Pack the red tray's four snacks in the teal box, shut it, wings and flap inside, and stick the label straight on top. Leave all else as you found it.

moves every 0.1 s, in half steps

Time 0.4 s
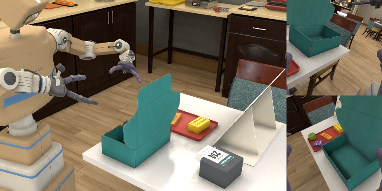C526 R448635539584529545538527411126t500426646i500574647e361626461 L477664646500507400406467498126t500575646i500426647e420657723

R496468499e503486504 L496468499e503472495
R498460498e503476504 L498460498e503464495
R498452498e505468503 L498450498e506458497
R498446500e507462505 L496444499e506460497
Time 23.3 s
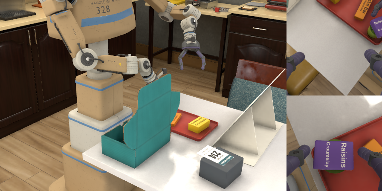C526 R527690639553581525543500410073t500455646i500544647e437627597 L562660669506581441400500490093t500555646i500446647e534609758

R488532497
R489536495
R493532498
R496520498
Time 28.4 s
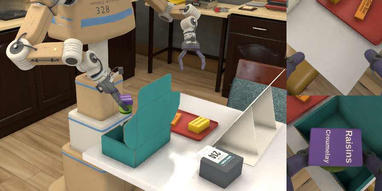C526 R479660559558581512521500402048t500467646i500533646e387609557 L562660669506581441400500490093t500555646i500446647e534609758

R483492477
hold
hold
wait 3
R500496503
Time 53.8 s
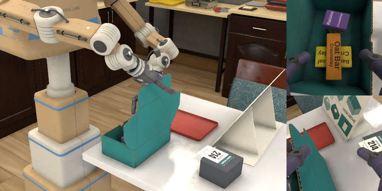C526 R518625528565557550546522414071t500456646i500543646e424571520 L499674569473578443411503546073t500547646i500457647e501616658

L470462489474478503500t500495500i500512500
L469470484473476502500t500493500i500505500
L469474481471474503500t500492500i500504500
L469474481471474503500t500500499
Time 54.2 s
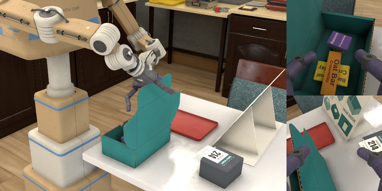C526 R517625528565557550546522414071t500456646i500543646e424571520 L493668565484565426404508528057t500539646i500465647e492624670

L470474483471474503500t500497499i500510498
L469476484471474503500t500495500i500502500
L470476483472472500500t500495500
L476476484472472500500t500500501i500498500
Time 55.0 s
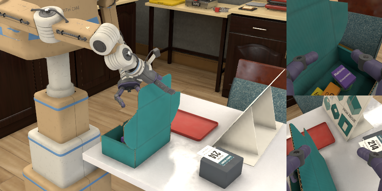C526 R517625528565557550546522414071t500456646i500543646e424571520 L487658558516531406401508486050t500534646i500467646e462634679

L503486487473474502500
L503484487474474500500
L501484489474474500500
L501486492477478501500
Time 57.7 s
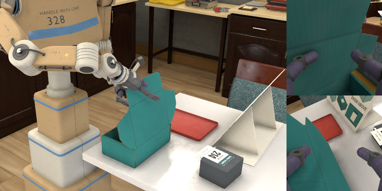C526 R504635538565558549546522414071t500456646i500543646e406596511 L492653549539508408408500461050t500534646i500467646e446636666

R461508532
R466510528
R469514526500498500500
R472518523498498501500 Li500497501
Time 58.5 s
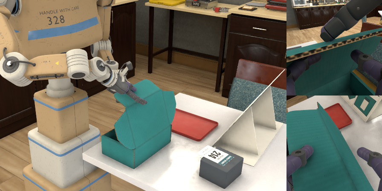C526 R493644546562561549546522414067t500459646i500543646e397606512 L492654550539508408408500461045t500534646i500472645e446636666

R489524509493496504500t500493501 L505506496i500490502
R494516508487496500500 L506510495i500489502
R495512507486498499500 L506510498i500489502
R498510507487498497500i500499501 L504512499i500490502
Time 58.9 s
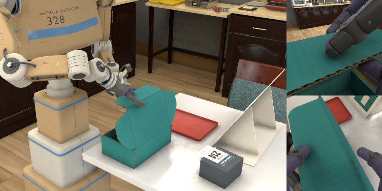C526 R492647547562564545547516413073t500454647i500543646e396607513 L492656549539508408408500461050t500534646i500467647e447636665

R498510507486498499500t500503500i500493500 L506516498i500491502
R498512507483498498500t500508499i500486499 L506518498
R499514506482498497500t500513498i500481497 L506518498
R499516506482498497500t500511499i500486498 L506520498i500496500
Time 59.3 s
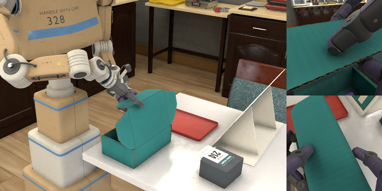C526 R492650547562568539548505413057t500461645i500534646e396608513 L493661548539508408408500461053t500534646i500464648e448636663

R499516506485498497500t500511499i500487498 L506518498i500497500
R501518504489500499500t500505500i500492499 L503520500i500497500
R504518502491500502500t500502500i500496500 L487526516
R504518502491500502500i500495500 L471530537i500497500
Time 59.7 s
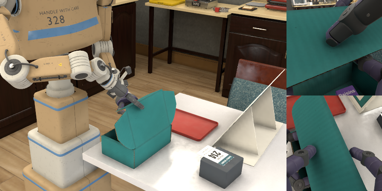C526 R493653547562570534549499413050t500464646i500530645e396609514 L492666550539508408408500461055t500534646i500462647e448636662

R505514503493500501500t500503499i500494499 L454526561i500502499
R505512503493502501500t500499500i500500501 L448520575i500504499e471498563
R507508502492502499500t500499500i500501500 L444516577497500500500i500504499e471494563
R508508501489500496500 L453516572i500503500e476492559
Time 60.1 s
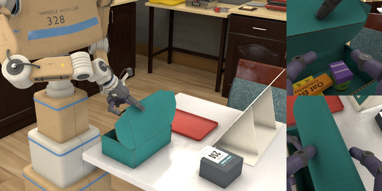C526 R494655547563572530548494413050t500464645i500531646e397610515 L481671565539508408408500461051t500534646i500466646e442635675

R507508499491500495500 L491502555503506500500e504494551
R507508499491502495500i500499500 L529490541508514501500e539496553
R507506499491502495500t500506500i500493499 L559480542514520501500e572492562
R507506499491500495500 L576472551518526500500
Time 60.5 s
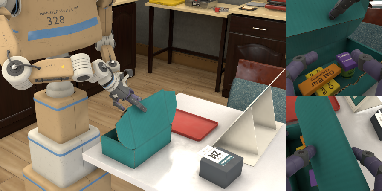C526 R495657547565571526548488413049t500464645i500530646e396611516 L486670574531513406405501469050t500534646i500467647e448633688

R506504501491500495500t500506500i500493499 L584468558520530502500
R506504501489502493500t500506500i500492499 L584470558520530502500
R506504501489502493500t500506500i500490499 L584470558520530502500
R506502501489500493500t500506499i500488498 L584468558520530502500
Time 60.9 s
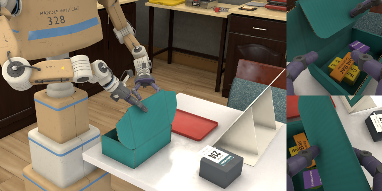C526 R497658546568570520547479414039t500470645i500526646e395612517 L506664588507530405400503493050t500534646i500467647e473625701

R506502501488500492500t500507499i500487497 L584470558520530502500
R503502500491502492500t500508499i500486497 L587470555521530501500t500493500i500505500
R501500502t500509498i500486496 L590472545520530502500t500490500
Rt500505499i500490498 L590474527518526503500t500495500i500505500
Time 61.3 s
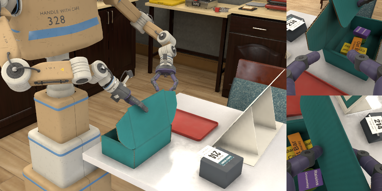C526 R498658546571569516545473415031t500474645i500522645e394613517 L521659598490542410401502512041t500528646i500470647e495611702

R498498501499500498500t500500499i500498500 L587478493513516503500t500496500i500505500
Rt500496500i500503500 L579486463506508501500i500505500
Rt500494501i500505500 L555492457i500502500
R499494498t500493501i500507500 L533494468t500494499i500509498
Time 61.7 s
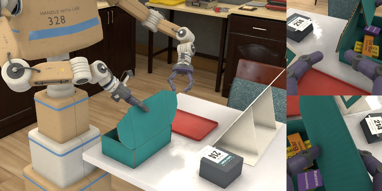C526 R498658546571568516545473415041t500470645i500528646e394614517 L539657592482546413402500520032t500524646i500475647e509605687

R502476499t500482501i500518500 L513496484502500499500t500497499i500504499
R505454496t500481501i500519500 L502496496t500494498i500509497
R505434493t500483500i500517499 Lt500503501i500497501
R502426483t500490500i500505500e525462480
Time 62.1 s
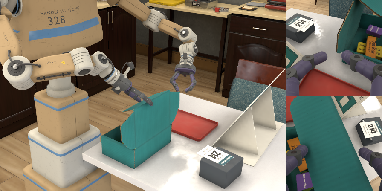C526 R499647545572568516545472415081t500449646i500547646e396611516 L540657591482547413402500521024t500521645i500480645e511604683

R487434462t500496500i500498501 Li500495502
R467454439t500501500
R452476423t500504500i500497500
R445494415t500505500i500498500
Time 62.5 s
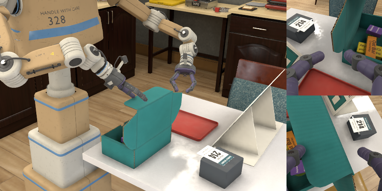C526 R492640532572568516545472415079t500448646i500544647e392605508 L540657591482547414402500521030t500523646i500477647e511604683

R443500412t500506500
R441502414t500506500
R442504411t500506500
R444506417503498500500t500499500i500493500
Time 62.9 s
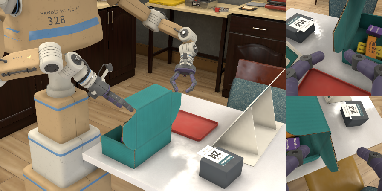C526 R480641513571568516545473415072t500454646i500543647e378603501 L540657591482547414402500520030t500523646i500477647e511604683

R449520426512498495500i500488500
R459534441522498492500i500488500
R474544462529496489500i500488500
R488544482531496487500t500503501i500499500
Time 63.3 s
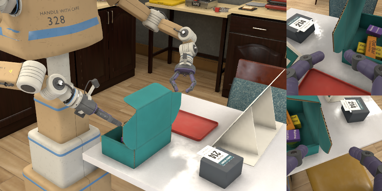C526 R474647503574562527546483413062t500451646i500531647e370603500 L540657591482547414402500520030t500523646i500477647e511604683

R492546494531496487500t500509500i500494498
R495542497528498490500t500507500i500495500
R496530498521498493500t500512500i500495500
R496520498515498496500t500512500i500496501
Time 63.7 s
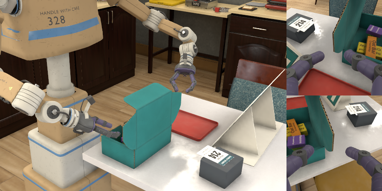C526 R473656502577548541547498412045t500463646i500525646e373606502 L540657591482547414402500520030t500523646i500477647e511604683

R496508501507500496500t500512500
Rt500508500i500499500
Rt500505499i500491498
Rt500505500i500499500
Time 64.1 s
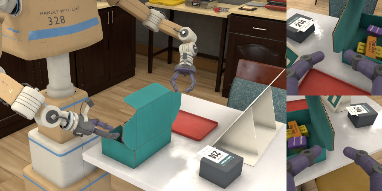C526 R473657502578547542547500412029t500474646i500520646e375606502 L540657591482547414402500520030t500523646i500477647e511604683

Rt500504499i500495498
Rt500502501i500504501
R506500508 L491500489
R518502519500502500500 L484504472500502500500
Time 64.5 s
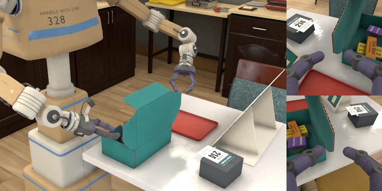C526 R474658503578547541547500412029t500476646i500522647e375606502 L539657589482547414402500521030t500523646i500477647e511605683

R527506530 L479506455
R535508536500502500500 L477506447500502500500
R534508534498504501500 L478506448500502500500
R527506530 L480506454500502500500
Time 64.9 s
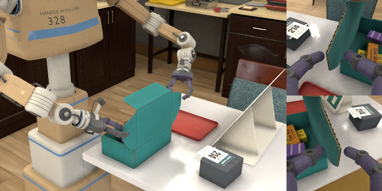C526 R481660509579547540546500411030t500476647i500523647e379609506 L536659580480547414403500522030t500523646i500477647e510607675

R517502520500502500500 L484502469
R505500509
L494496499
Rt500503500i500499500 Lt500499500i500501500
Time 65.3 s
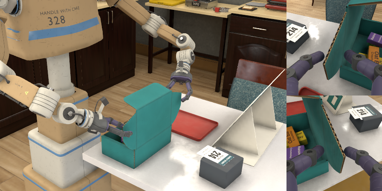C526 R483661511579547540545500411029t500476647i500523647e381610507 L534660575480547414403500523030t500523646i500477647e510608672

Rt500506500i500495500 Lt500495500i500505500
Rt500506500
Rt500506500i500495500 Lt500495500i500505500
Rt500506500i500495500 Lt500495500i500505500
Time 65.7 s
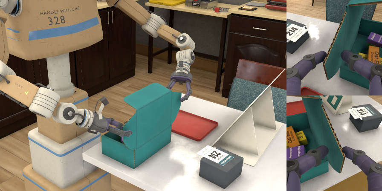C526 R483661511579547540545500411017t500484647i500518647e381610507 L534660575480547414403500523019t500518646i500482647e510608672

Rt500506500i500495500 Lt500495500i500505500
Rt500506500i500495500 Lt500495500i500505500
Rt500506500i500495500 Lt500495500i500505500
Rt500506500i500495500 Lt500495500i500505500
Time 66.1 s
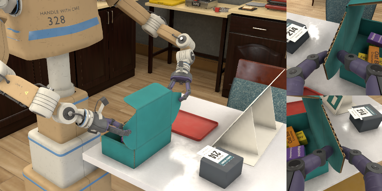C526 R483661511579547540545500411004t500491647i500512647e381610507 L534660575480547414403500523006t500511646i500488647e510608672

Ri500494500 Lt500495500i500505500
Rt500502499i500498499 Lt500495500i500505500
Rt500510495i500486493 Lt500499499i500503499
Rt500518489i500474485 Lt500491495i500515492
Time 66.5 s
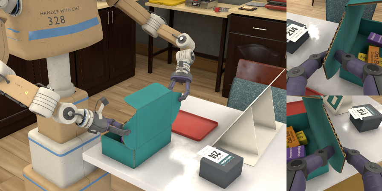C526 R483661511579547540545500411000t500494646i500510646e381610507 L534660575480547414403500523001t500508646i500490647e510608672

Rt500523486i500468480 Lt500483490i500526484
Ri500469481 Lt500479488i500531481
Rt500521488 Li500529482
Li500529482
Rt500520488
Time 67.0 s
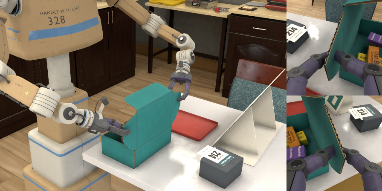C526 R483661511579547540545500411000t500495645i500509646e381610507 L534660575480547414403500523000t500507645i500493646e510608672

hold
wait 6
R493496504500508500500e483508501 L494496505499492498500
R486496511502520499500e452528514 L485498510499480498500
R480496517500530497500e435542528 L479496515497472500500
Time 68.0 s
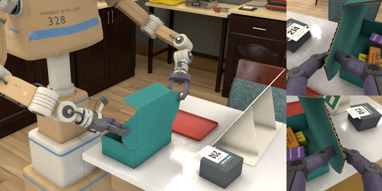C526 R483661512581547535539500408000t500495645i500509646e376613508 L533660576485547413401500517000t500506645i500493646e507611676

R480496519499532496500 L476496515496468501500
R483498517501532494500 L477498514496468501500
R486500517502532496500 L478500511497468500500e451530541
R484500521502534496500 L475502510496466498500e445530537
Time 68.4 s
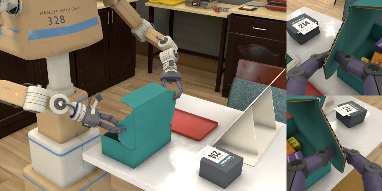C526 R479661515588545515517500401000t500495645i500509646e363621516 L529660578505545411400500494000t500506645i500492646e496618687

R480502529501534494500 L468502511494466499500
R478502533499534493500 L462502511493466498500
R482504535499534493500 L461504509493466498500
R487506534501530494500 L463506505494470499500
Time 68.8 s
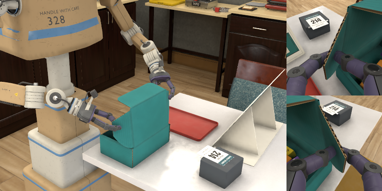C526 R476662520590542496495499400000t500495645i500510646e355629530 L524661580525542413404501473000t500506645i500492646e481625693

R490508535501526494500t500519490 L463508502494474499500
R492508535498522494500 L465508498495478497500
R495510535498520494500 L465510495495480497500
R500510534498518494500 L466510494495482497500
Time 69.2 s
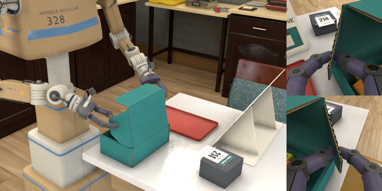C526 R473663525590539479477500403000t500495645i500509646e353634545 L518663582541538418411500455000t500506645i500492646e467631692

R502510534498516494500 L468510493495484497500
R506510532498514494500 L473510489495486497500
R507510530498514494500 L471510487495486497500
R506512526496514493500 L474512488495488497500
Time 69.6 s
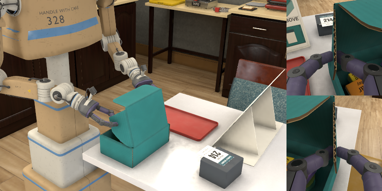C526 R473665532588534466464500407000t500495646i500508645e356636557 L512665580553533422418500443000t500506645i500493645e455633687

R505512525496510493500 L475514489493490495500
R505514522495508491500 L477514491494490492500
R505514522495508491500 L478516489494492492500
R501518520495506491500 L479518494492494494500
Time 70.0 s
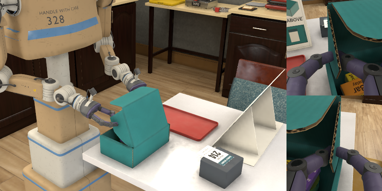C526 R473668535587527458456501410000t500495646i500508645e358636565 L508667580561527425423500437000t500507645i500494645e447634683

R497524518493502488500t500521488i500471483 L482524500491498492500i500527484
R492528515491498486500 L481528503488502489500
R492528515491498486500 L481530503488502489500
R493528511493496488500 L486528501488504489500
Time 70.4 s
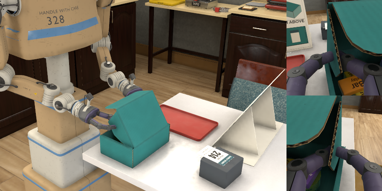C526 R471672538588518456455500411000t500495646i500508645e359636568 L505671581564518425424500435000t500507645i500494645e444634681

R494524508495494488500 L491526502491506492500
R494522505495494488500 L494524502491506492500
R495522504494494489500 L494522502491508492500
R496514501495494491500 L497516503493506495500
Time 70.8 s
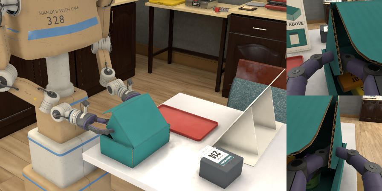C526 R469677539590507457457500410000t500495646i500508645e362636568 L503677583562506422422501438000t500507645i500494644e445635679

R497506500498496494500t500520488i500473484 L500508503495504497500
R499502498t500510495i500486494 L500502500
R499500498t500500499i500500501 Lt500479487i500526485
R499500498500500500500t500498500i500502500
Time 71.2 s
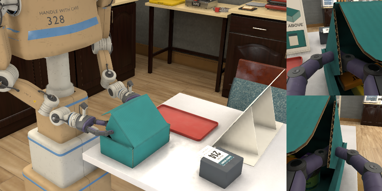C526 R468678539591504459459500409000t500493646i500508645e362636567 L504678584561503421421500438000t500507645i500494644e446635679

Rt500497500i500505500
Rt500487499i500513500
Rt500484499i500515501
Rt500489499i500509501
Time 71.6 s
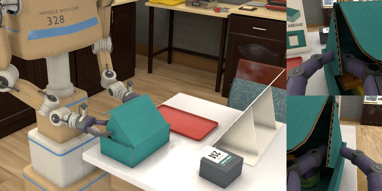C526 R468679539591504459459500409021t500481646i500518645e363636567 L504678584561503421421500438000t500507645i500494644e446635679

Rt500497500
hold
hold
R487498506
R467498514
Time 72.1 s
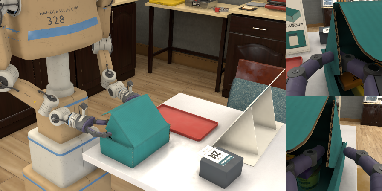C526 R468679539591504459459500409028t500477646i500522646e362636567 L504678584561503421421500438000t500507645i500494644e446635679

R445498525e453496505 Li500525486
R427500534t500498500i500502500
R426494533500494503500t500486500i500514500
R437482524498488510500t500474500i500526500
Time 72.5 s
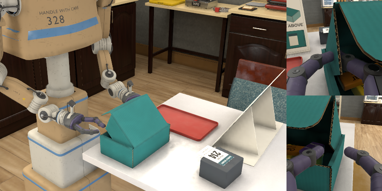C526 R456679544591505459459500409030t500476646i500523646e349634568 L504678584561503421421500439000t500507645i500494644e446635679

R455472511498482517500t500470500i500535501
R476466502499476521500t500474500i500528500
R487462497499472524500t500485500
R492460496498470525500
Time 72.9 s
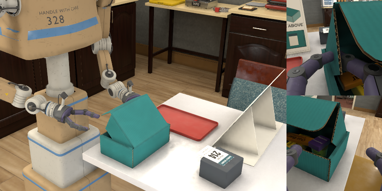C526 R447673547595518473473494404099t500442646i500558647e333629556 L504677584561503421421500438000t500507645i500494644e446635679

R493460495499472524500
R493460495499472524500
R497462497499472524500
R510462500498470525500
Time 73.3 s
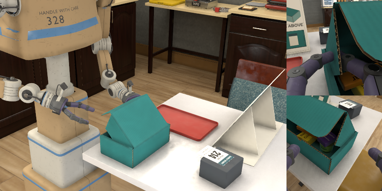C526 R446666546593535492495491401106t500438646i500561647e328623539 L504677584562503421421500438000t500507645i500494644e446635679

R528466505498470525500
R549468512499472527500
R562472516500472526500
R572472518500470526500
